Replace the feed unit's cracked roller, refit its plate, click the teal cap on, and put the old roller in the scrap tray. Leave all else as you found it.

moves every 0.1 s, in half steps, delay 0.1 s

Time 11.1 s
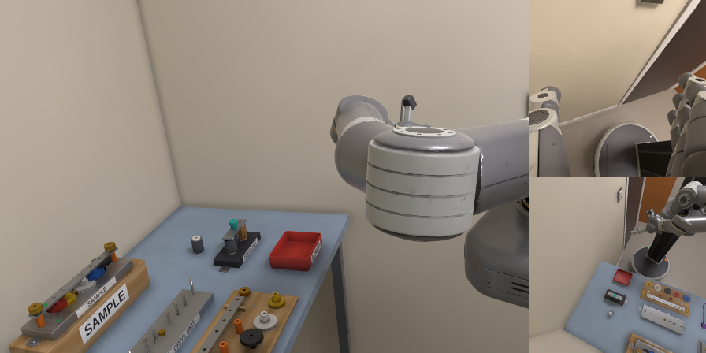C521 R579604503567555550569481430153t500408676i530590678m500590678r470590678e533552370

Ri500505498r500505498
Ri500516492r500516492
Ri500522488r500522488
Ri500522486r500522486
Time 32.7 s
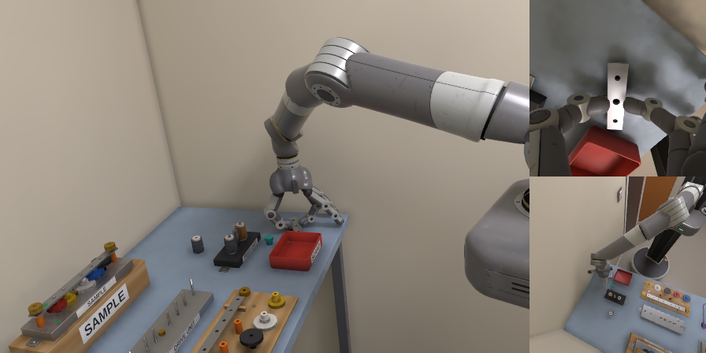C521 R501665569500600499599500516016t500478659i530616664m500517661r470614665e528547487

hold
hold
Ri500506495r500506495
R500500500
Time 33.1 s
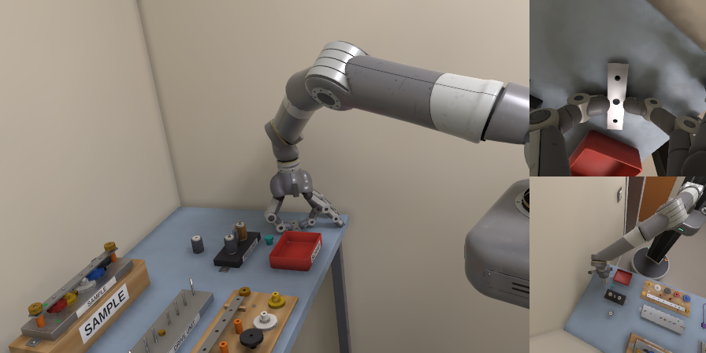C521 R500666569501600500599500516016t500478659i530617663m500517661r470615664e528548487

Rt500505497i500503497m500492496r500504497
Rt500502499i500498502m500497499r500498502
Rt500499500i500496504m500501500r500495504
Rt500498500i500496503m500502500
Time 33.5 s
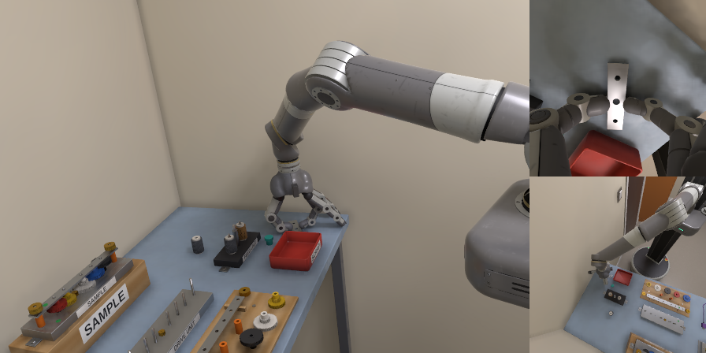C521 R500666569500600500599500516016t500478659i530619661m500517661r470618662e528548487

Rt500496500m500504500
Rt500495500m500505500
Ri500504497m500507500r500504497
Ri500505496m500505499r500507495
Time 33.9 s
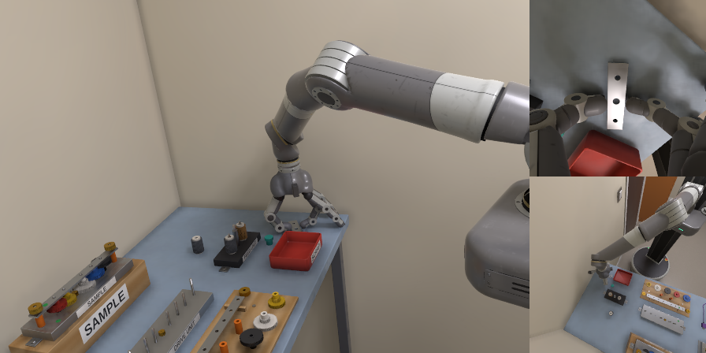C521 R500666569500600500599500516024t500474658i530616663m500521661r470615664e528548487

Ri500507495r500507494
Ri500504497r500505496
R502498500i500503498
R500486500i500502499r500502498
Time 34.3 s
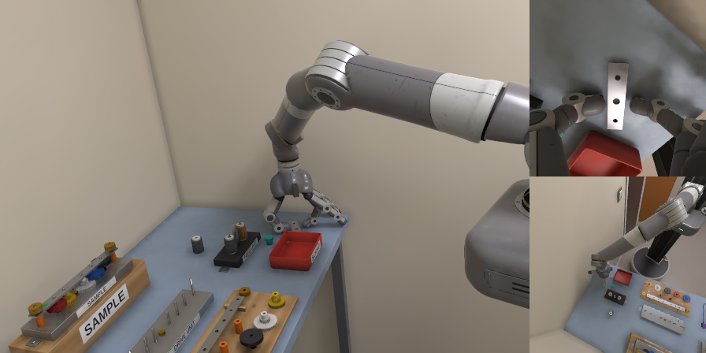C521 R500666569500600500599500516030t500472658i530623658m500525660r470624658e528548487

R500472500
R500458500
R502452500
R500458500
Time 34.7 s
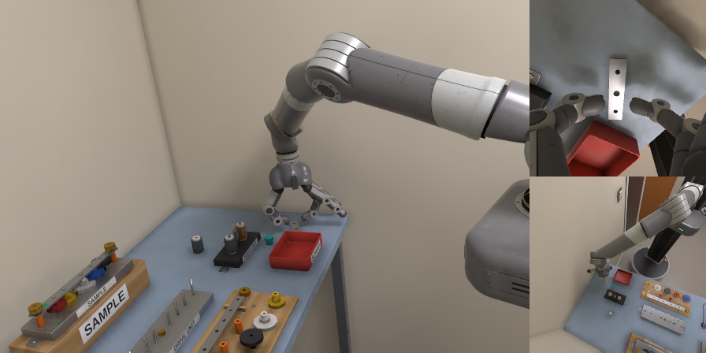C521 R500659569500600500599500516030t500472658i530625657m500525660r470624657e529544486

R500472500
R500486500
hold
hold
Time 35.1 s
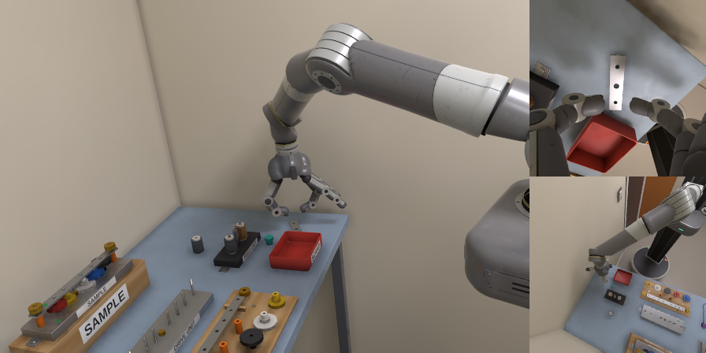C521 R500654569500600500599500516030t500472658i530625657m500525660r470624657e529540485

hold
Rt500498503m500502503
Rt500485513m500516513
Rt500464520m500540520
Rt500448515m500549515
Rt500451505m500542505
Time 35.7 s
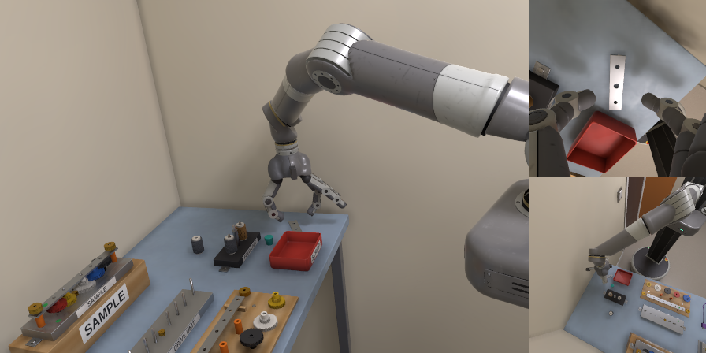C521 R500654569500600500599500516100t500440678i530625657m500563680r470624657e529540485

Rm500528498
Rt500485496
Rt500495498
hold
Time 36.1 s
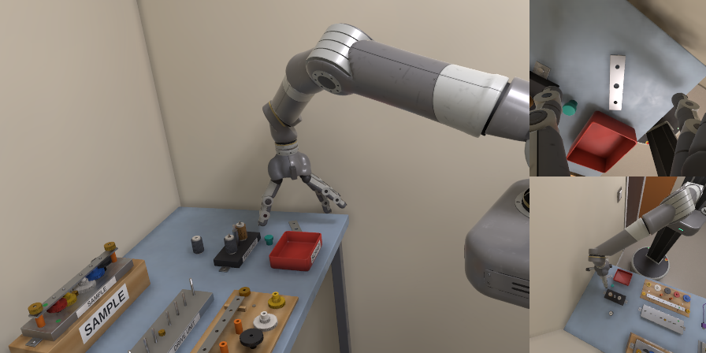C521 R500654569500600500599500516153t500409676i530625657m500590679r470624657e529540485

R500492498504500499500t500507500m500492500
R498480498508500501500t500512500m500488500
R491464493514502500500t500512499m500490499
R482450491520504499500t500509499m500490499
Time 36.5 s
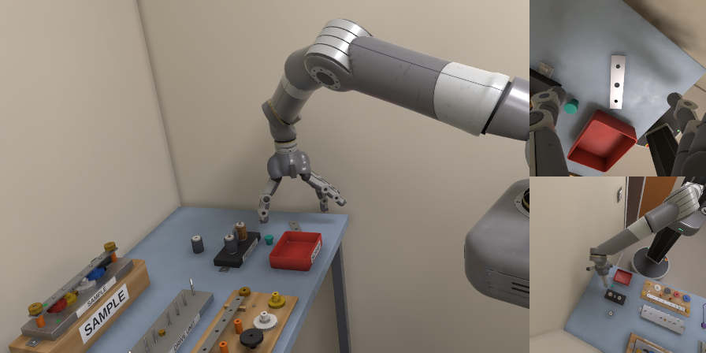C521 R500651569500600504599499516140t500417677i530625657m500580679r470624657e529538483

R467446485526504498500t500507500m500489500
R456448479528504498500t500506500m500488500
R448456476528504498500t500506500m500488500
R439464475530504497500t500507500m500489500
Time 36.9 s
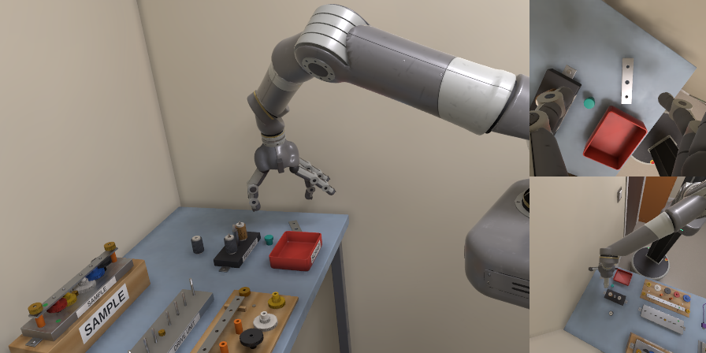C521 R492639565501597523599496512118t500426676i530625657m500567678r470624657e524531468

R435474472530504497500t500507500m500488500
R433484470530504499500t500508500m500488500
R431494472530504499500t500509500m500488500
R431502472530504497500t500509500m500488500
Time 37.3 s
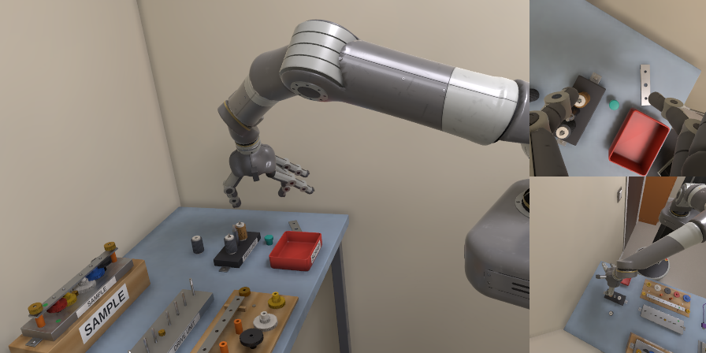C521 R476634559504589546599492507092t500435676i530625657m500551678r470624657e515536446

R435514474528504498500t500509500m500489500
R446526478526502500500t500509500m500495500
R463532485522502501500t500510500m500496500
R481528493516502500500t500509500
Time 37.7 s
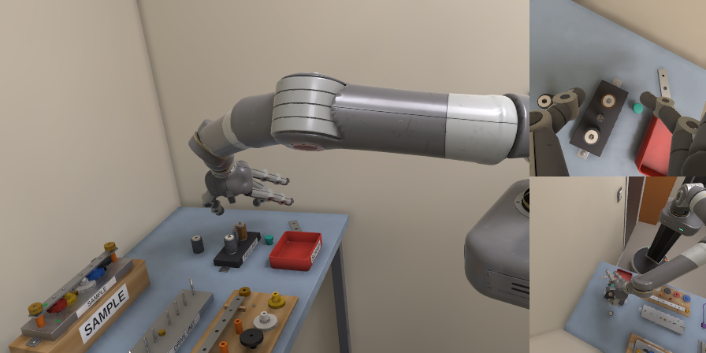C521 R464638555506578562599490503073t500445676i530625657m500542678r470624657e510552433

R493518497t500511500
R500508500504500499500t500503499m500493499
R502502502t500517497i500497503m500472493r500497503
R500500500t500505500i500500499m500501500r500501500
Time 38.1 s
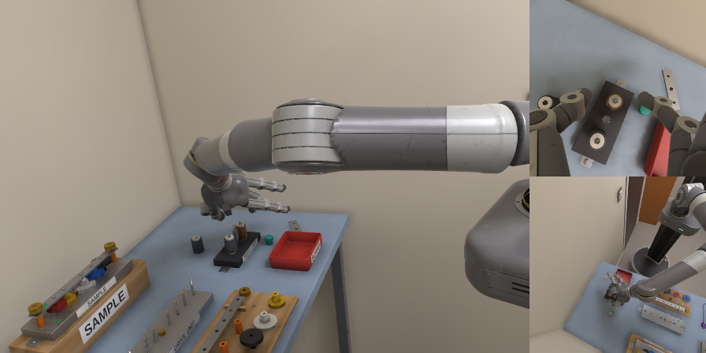C521 R463641555507576565599489502052t500455676i530624657m500531677r470624657e509557431

Ri500501499
R500508500t500504501i500502498m500505503r500501499
R502526502498500500500
R502538502t500505500m500495500
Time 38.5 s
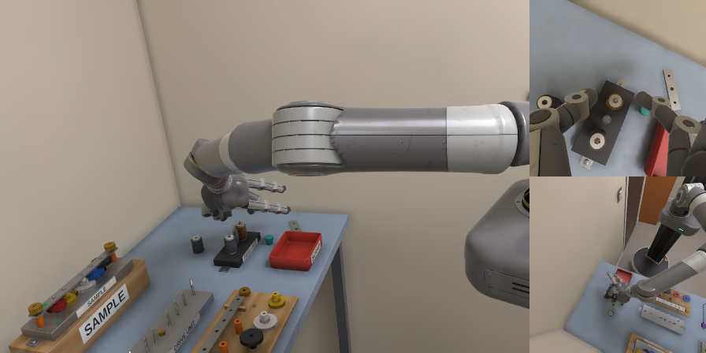C521 R463643555507576565599489502047t500462676i530625657m500532678r470624657e509558431

R502540502t500505500m500497500
R502536500t500501500
R500526500t500509498i500497503m500486496r500497502
R500516500t500503500i500500501m500499500r500501500
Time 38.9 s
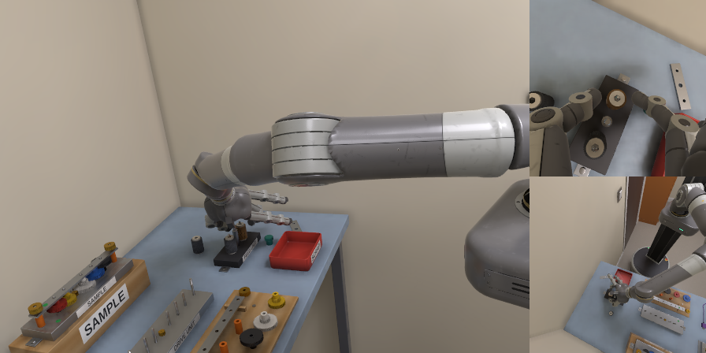C521 R464650555507576564599489502041t500465676i530625657m500529678r470624657e508562432

Rt500509498i500497502m500490497r500498502
Rt500499501i500501499m500507502r500502499
Ri500503497m500506502
Rt500497501i500505496m500507502
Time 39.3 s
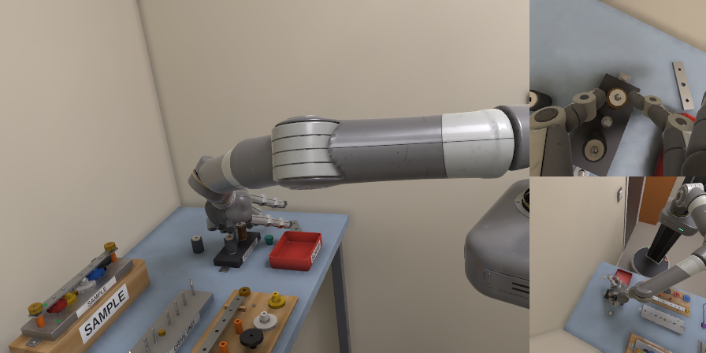C521 R464652555507576564599489502032t500470675i530621660m500525677r470624657e508563433

R500500500t500504500i500503497m500496500
hold
Rt500505500m500494500
Rt500505500m500495500
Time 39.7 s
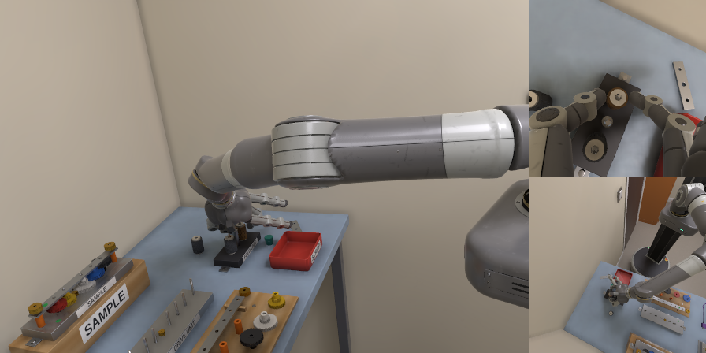C521 R464652555507576564599489502029t500472676i530624657m500525678r470625657e508563433

Rt500505500m500495500
Rt500502499m500495498
Rt500507497i500495505m500487495r500497503
Rt500512495i500493506m500480491r500493506
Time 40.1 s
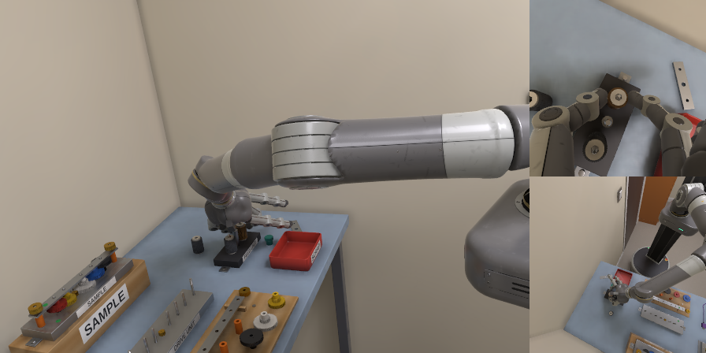C521 R464652555507576564599489502024t500474676i530624658m500522678r470624657e508563433

Rt500514495i500493506m500479491r500491507
R500498500i500492506m500479492r500492506
R500494500i500492506r500492506
R500478500i500492506r500492505
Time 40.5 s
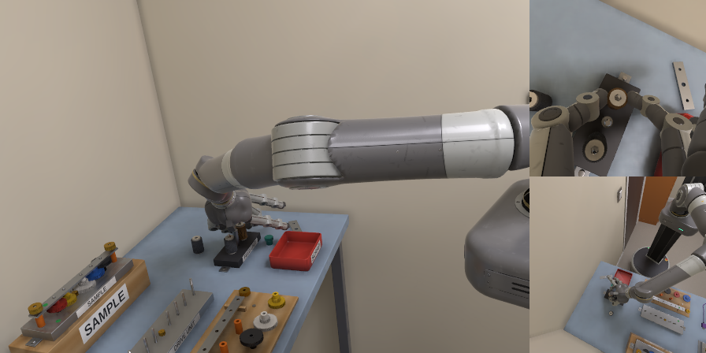C521 R464652555507576564599489502023t500475675i530615665m500521677r470615665e508563433

R500464500i500492505r500492505
R502454500i500492505r500492505
R502448500i500494504r500492505
R502446500498498500500i500494503r500492505
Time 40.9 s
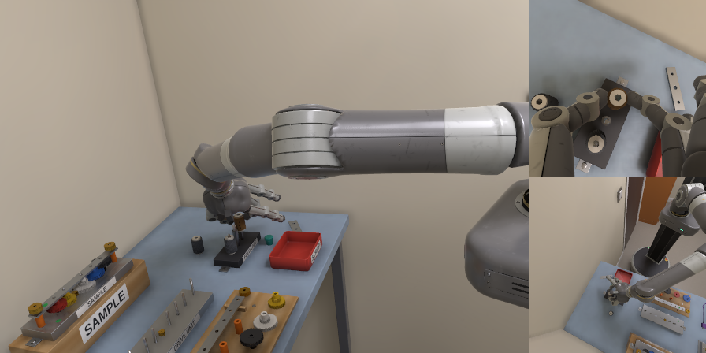C521 R464642555507576564599490502023t500475675i530605672m500521677r470604672e509557431

R508448497500494500500
R528456487500486500500
R551468474500478500500i500496502r500499500
R565484464500474500500e533404466
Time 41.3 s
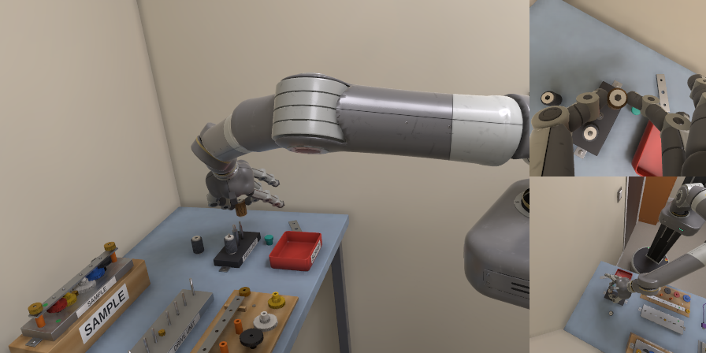C521 R469632552500576564599490513023t500475675i530600674m500521677r470598675e513542427

R573498460500472500500e542398483
R573508460500472500500i500497501r500497501
R573516462498474500500
R573520464498474500500
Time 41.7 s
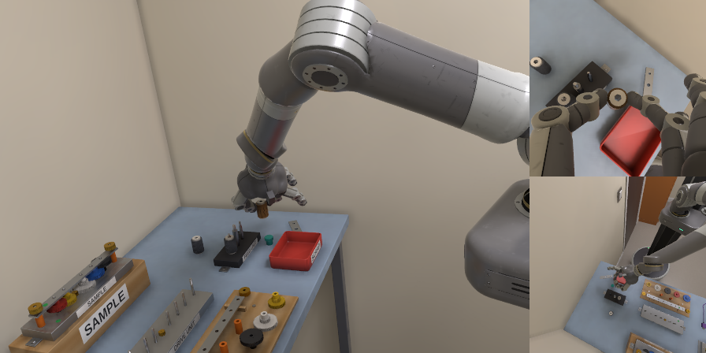C521 R482633544487576563595490531023t500475675i530596676m500521677r470597675e520524426

R570526467500472498500
R565532465500470500500e565434595
R546536473500474500500
R522532484498482500500
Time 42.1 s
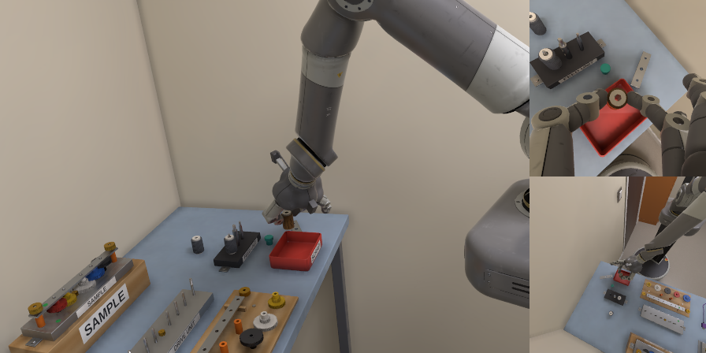C521 R498640536473576559585489552023t500475675i530595676m500521677r470596676e537504447

R509522495498492500500
hold
hold
hold
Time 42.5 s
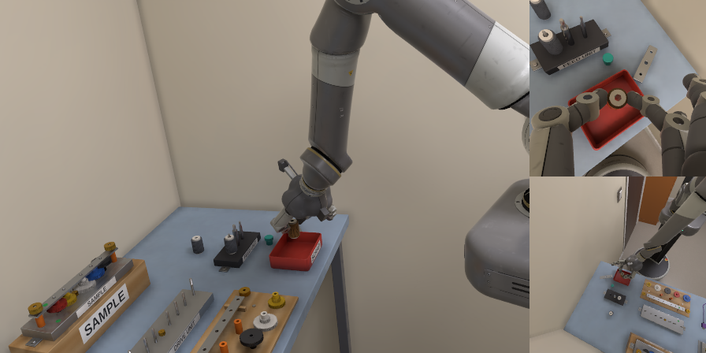C521 R499643535471576558583490555023t500475675i530595676m500521677r470595676e538504451

R502518498
R503536495500498500500
R501546496
R500546498
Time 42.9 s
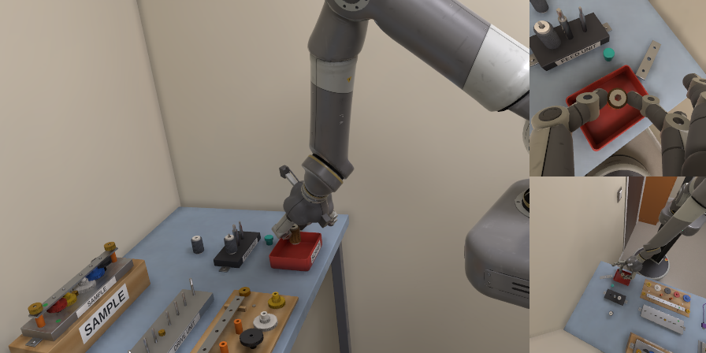C521 R499650534470576557582490556023t500475675i530595676m500521677r470595676e535508454

R500538500
R500524500
hold
R500502500
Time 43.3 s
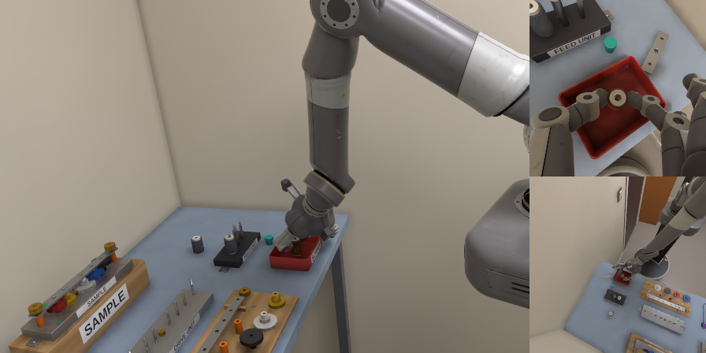C521 R499656534470576557582490556023t500475675i530595676m500521677r470595676e532512456

hold
hold
Rt500510497m500485495
Rt500504499m500495499
Rt500499500m500501500
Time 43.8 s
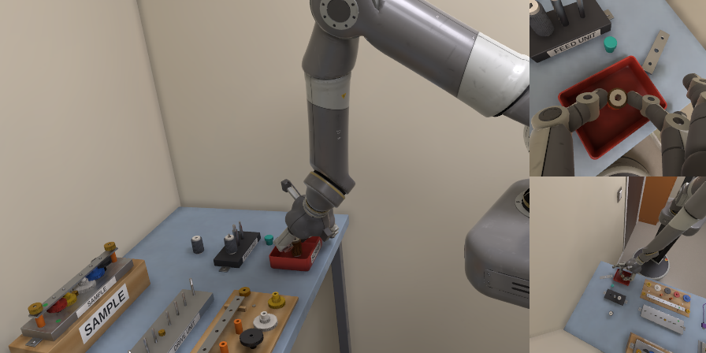C521 R499656534470576557582490556023t500475675i530595676m500521678r470595676e532512456

Rt500498500m500502500
Rt500496500m500502499
Rt500496500m500503499
hold
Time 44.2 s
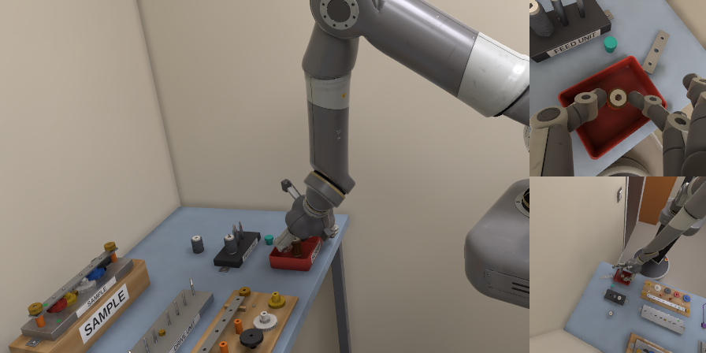C521 R499656534470576557582490556030t500472675i530595676m500525677r470595676e532512456

Ri500508496m500503500r500508496
R500496500t500499500i500517491m500503501r500517491
R500480500t500499500i500517490r500517490
R500464500i500516489r500516489
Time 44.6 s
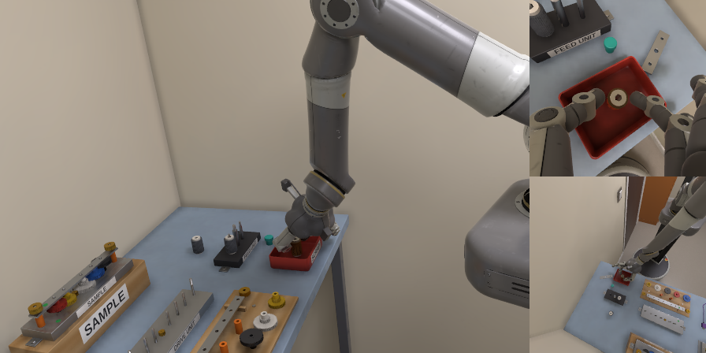C521 R499654534470576557582490556035t500470676i530609669m500528678r470610669e533511456

R496450501500498500500i500514489r500513490
R488444504500494500500t500499500i500511492r500510492
R463446512500488498500i500507495r500506495
R436454520497484496500
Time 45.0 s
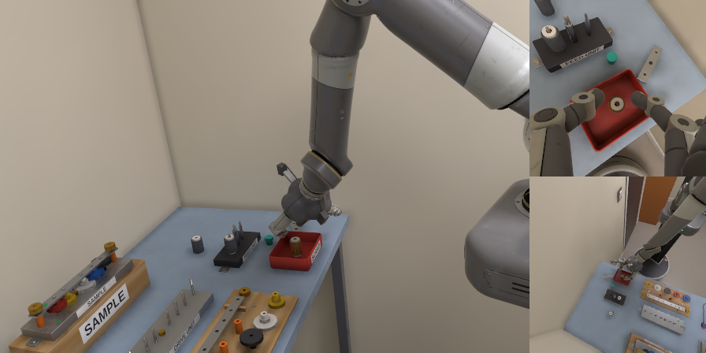C521 R495642535468576556579490560036t500469676i530624657m500528678r470623658e539503454

R413466526497482496500
R403476529498480498500r500501499
R399486530496478499500i500501499
R400490532498478498500i500502498
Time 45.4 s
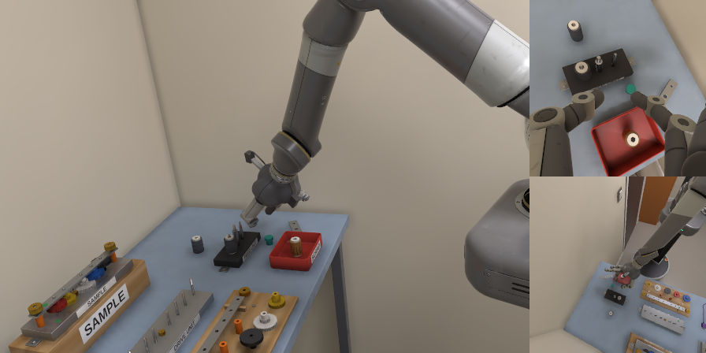C521 R478637540463578550571489570036t500469676i530623658m500528678r470624657e540503457

R400496532498478498500
R397502530498478498500
R398506532498478498500
R401514530496478499500
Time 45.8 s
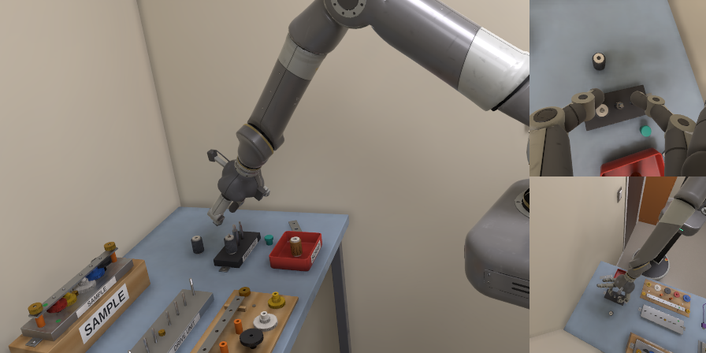C521 R455637547457580542558489581036t500469676i530623659m500528678r470624657e538511469

R409524526496480501500
R423532524498482500500e492572564
R448534516498486500500e496560549
R475530508498490502500e499540531
